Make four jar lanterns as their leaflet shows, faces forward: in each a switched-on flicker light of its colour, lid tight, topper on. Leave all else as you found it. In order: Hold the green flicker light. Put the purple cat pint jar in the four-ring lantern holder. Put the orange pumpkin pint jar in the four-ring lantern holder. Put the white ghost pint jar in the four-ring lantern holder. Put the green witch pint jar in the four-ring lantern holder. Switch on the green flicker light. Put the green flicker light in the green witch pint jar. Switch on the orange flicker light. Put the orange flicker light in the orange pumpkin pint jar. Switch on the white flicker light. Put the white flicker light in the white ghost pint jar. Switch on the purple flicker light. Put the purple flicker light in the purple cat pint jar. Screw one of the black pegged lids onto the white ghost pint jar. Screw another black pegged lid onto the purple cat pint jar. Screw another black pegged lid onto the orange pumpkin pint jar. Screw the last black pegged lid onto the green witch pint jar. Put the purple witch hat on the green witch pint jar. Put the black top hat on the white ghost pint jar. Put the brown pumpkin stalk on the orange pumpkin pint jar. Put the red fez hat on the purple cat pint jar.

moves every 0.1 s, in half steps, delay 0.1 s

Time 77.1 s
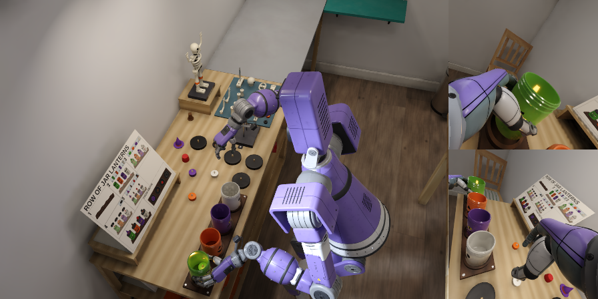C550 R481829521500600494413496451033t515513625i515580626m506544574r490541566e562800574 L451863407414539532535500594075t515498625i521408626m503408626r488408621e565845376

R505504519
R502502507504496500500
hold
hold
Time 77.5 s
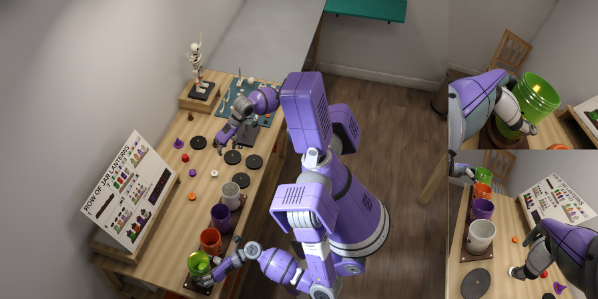C550 R482829525500600500416500446033t515513625i515580626m506544574r490541566e564799574 L451863407414539532535500594075t515498625i521408626m503408626r488408621e565845376

L500502500501502498500t502480500i499510501m501506500r500504501
L499506497501504498500
L499512497501504498500
L501520498503504499500m501506499r500502500
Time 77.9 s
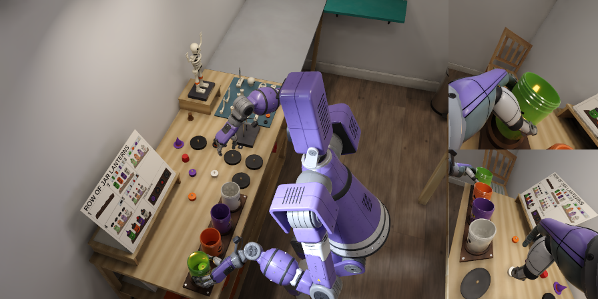C550 R482829525500600500416500446033t515513625i515580626m506544574r490541566e564799574 L451864406415539534537500593075t515498625i520408626m504408626r487408622e565844375

L500524500
L500522500500502500500
L502516501
L502510501t501485500i500507500m500504500
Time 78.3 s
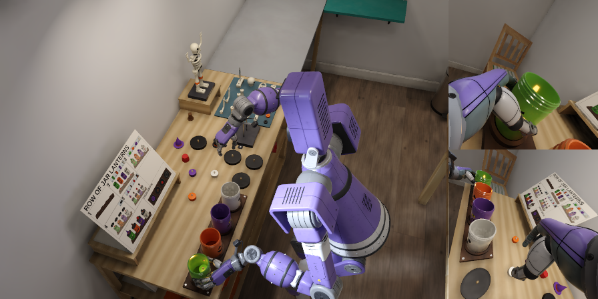C550 R482829525500600500416500446033t515513625i515580626m506544574r490541566e564799574 L451868406415539536538499592075t515498625i520408626m504408625r487408622e565844375

L500506500t500495500i500503500m500501500r500501500
Lt500501500i500499500m500499500r500499500
Lt500501500m500499500r500498500
Lt500501500i500498500m500498500r500498500
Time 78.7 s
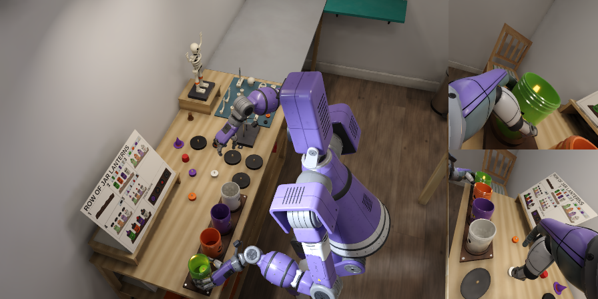C550 R482829525500600500416500446033t515513625i515580626m506544574r490541566e564799574 L451869407415539536538499592078t515500625i520407626m504407625r487407622e565844376

Lt500501500i500497500m500497500r500497500
Lt501505500i500494500m500493500r500493500
Lt501508500i500496501m500492500r500492500
Li501495500r500494500
hold
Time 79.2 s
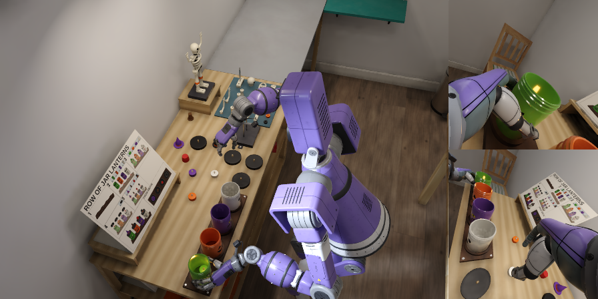C550 R482830525500600500416500446033t515513625i515580626m506544574r490541566e564799574 L451869406415539536538499592091t515506624i520401626m504400625r487400622e565844376

Li501498499
hold
hold
L505492498i500496499
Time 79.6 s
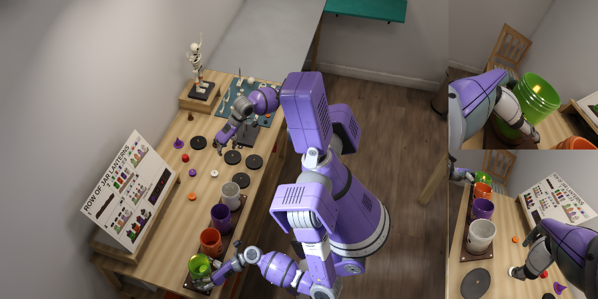C550 R482830525500600500416500446033t515513625i515580626m506544574r490541566e564799574 L451869406415539536538499592095t515509624i521401626m504397625r487397622e565844376

L510482497
L520464493
L530452488
L550450481
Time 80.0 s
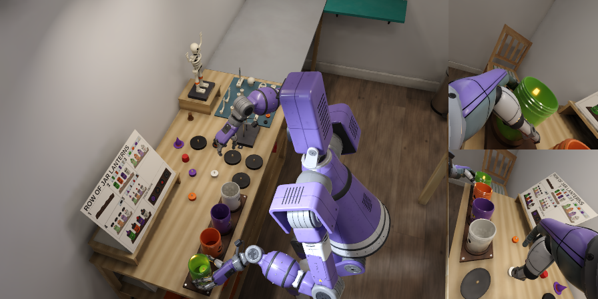C550 R482830525500600500416500446033t515513625i515580626m506544574r490541566e564799574 L453866406415540536538499592096t515509624i521397625m504397625r487397622e567843374

L564456474
L569472471
L561486477
L543496485
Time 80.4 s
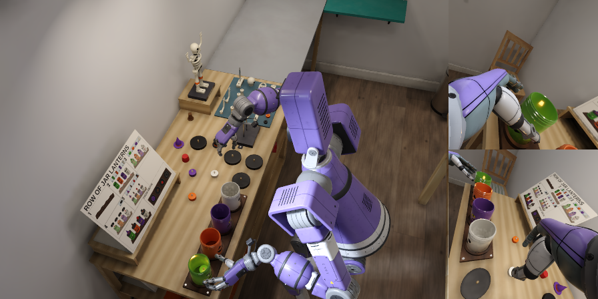C550 R482829525500600500416500446033t515513625i515580626m506544574r490541566e564799574 L465857401416540536538499592096t515509624i521397625m504397625r487397622e578834368

L523498492
hold
hold
L500502500
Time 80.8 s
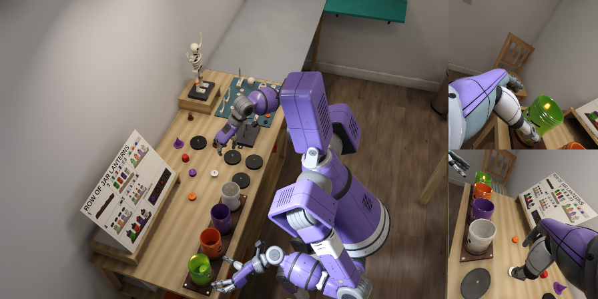C550 R482830525500600500416500446033t515513625i515580626m506544574r490541566e564799574 L471856399415540536538499592096t515509624i521397625m504397625r487397622e584829367

hold
hold
B499495501
B498487503
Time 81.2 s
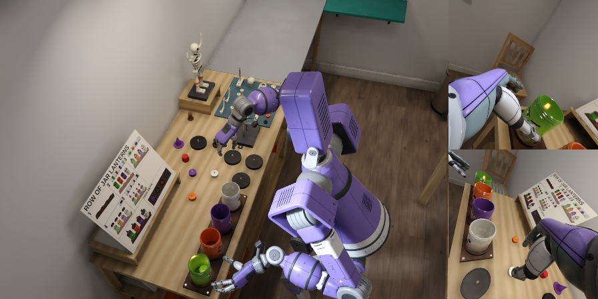C550 R482829525500600500416500446033t515513625i515580626m506544574r490541566e564799574 L471856399415539536538499592096t515509624i521397625m504397625r487397622e584829367

B497478504
B496472505
B496470506
B496471506
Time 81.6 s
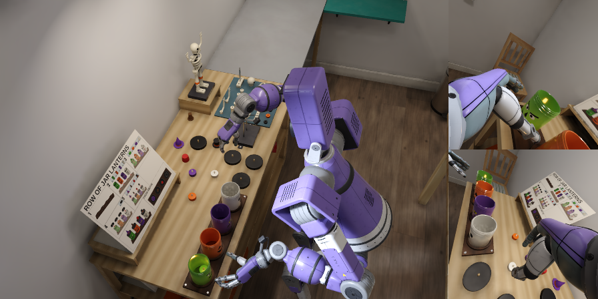C550 R484829530500600500416500445033t515513625i515580626m506544574r490541566e567799581 L475857403415539535538499593096t515509624i521397625m504397625r487397622e589829374

B496474505
B497480504
B498489503
hold
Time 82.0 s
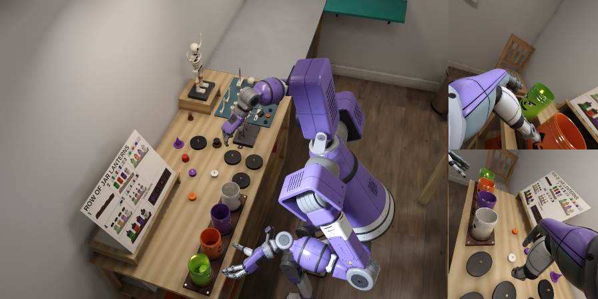C550 R489829539500600500417500444033t515513625i515580626m506544574r490541566e570799590 L482856413414539534536499593096t515509624i521397625m504397625r487397622e596829384

hold
hold
hold
hold
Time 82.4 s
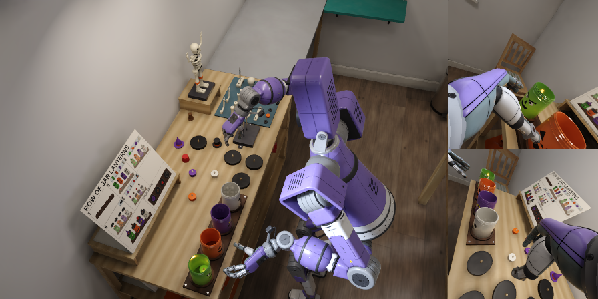C550 R489829539500600500417500444033t515513625i515580626m506544574r490541566e570799591 L482857412414539533536499593096t515509624i521397625m504397625r487397622e596829384

hold
hold
R490508494500502500500
R478518485500506500500
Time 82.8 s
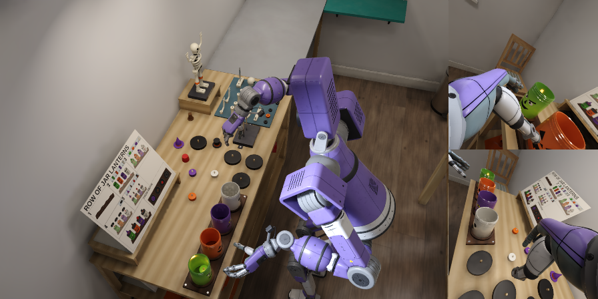C550 R489829539500600500417500444033t515513625i515580626m506544574r490541566e570799591 L482857413414539533536499593096t515509624i521397625m504397625r487397622e596829384

R458534470500510500500
R440546457500514500500
R423562444500518500500
R413568438500522500500
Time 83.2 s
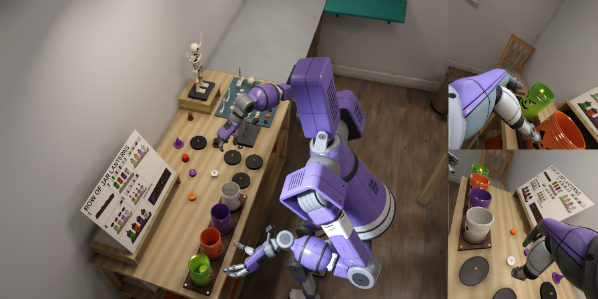C550 R481836534500600500414500449033t515513625i515580626m506544574r490541566e562804586 L483856413414540533536499593096t515509624i521397625m504397625r487397622e596829384

R406574433502524501500
R406574433501524503500
R408576434501522503500
R409574436501522503500
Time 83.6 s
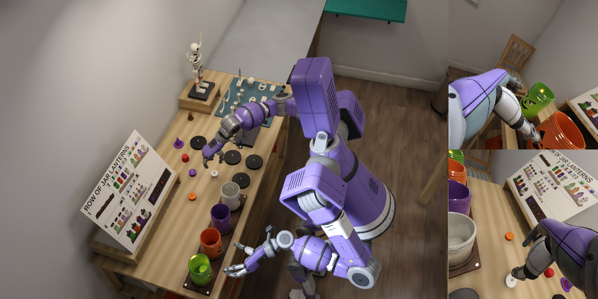C550 R463850520501600500407501463033t515513625i515580626m506544574r490541566e545813572 L482857413414540533536499593096t515509624i521397625m504397625r487397622e596829384

R411570437501522503500
R415566438499522502500e439512403
R429554451501518503500
R447540464501512503500
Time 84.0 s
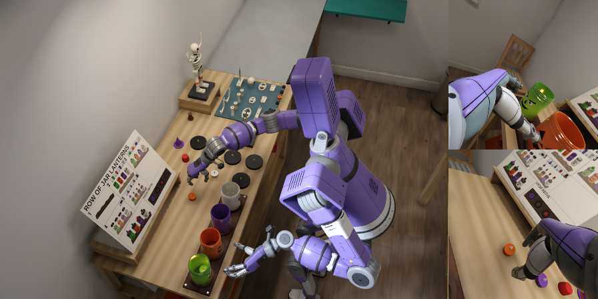C550 R445865507501600499403501478033t515513625i515580626m506544574r490541566e532818552 L482857413414540533536499593096t515509624i521397625m504397625r487397622e596829384

R471524480501508503500
R486510492
R496504499
hold
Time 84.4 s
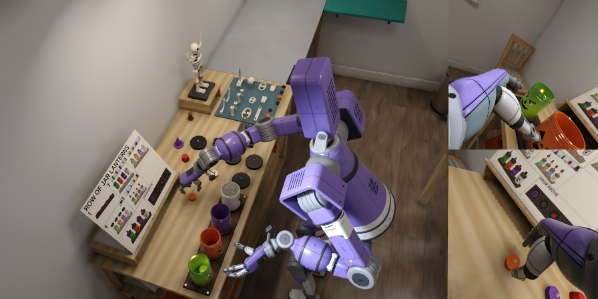C550 R437871502501600500401501484033t515513625i515580626m506544574r490541566e527818542 L482856413414539533536499593096t515509624i521397625m504397625r487397622e596829384

hold
hold
R500506500
R500514500
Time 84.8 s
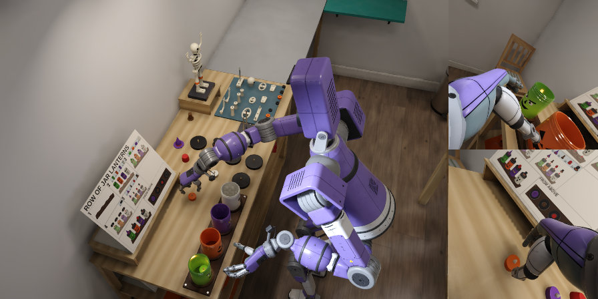C550 R437871502500600500401500484033t515513625i515580626m506544574r490541566e527818542 L482856413414539533536499593096t515509624i521397625m504397625r487397622e596829384

R502526501
R502538501t500505500i500497500
R502542501t500507500i500495500
R500538500i500495500
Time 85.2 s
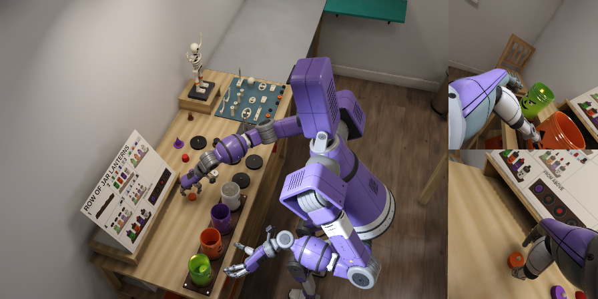C550 R438877502500600500401500484030t516516625i515578626m506544574r490541566e528819541 L482857413414539533536499593096t515509624i521397625m504397625r487397622e596829384

R500524500t500505500i500495500
R500512500t500504500i500495500
Rt500504500i500494500
Rt499504500i499494500
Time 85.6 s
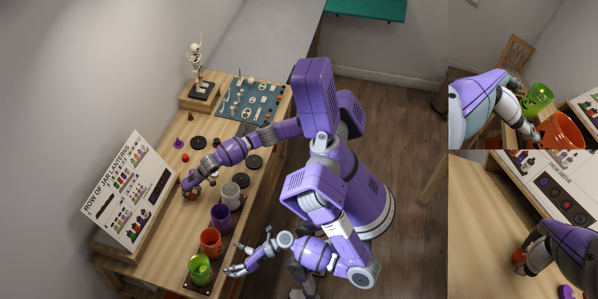C550 R438881502500600500401500484021t516522625i515572626m506544574r490541566e528821539 L482856413414539533536499593096t515509624i521397625m504397625r487397622e596829384

Rt499505499i500494499
Rt501516496i502485496m500500498r500500498
Rt503526492i504475492m500500497r500500497
Rt503528490i504473490m500500497r500500497
Rt503529490i504471489m500500497r500500497 L499498502
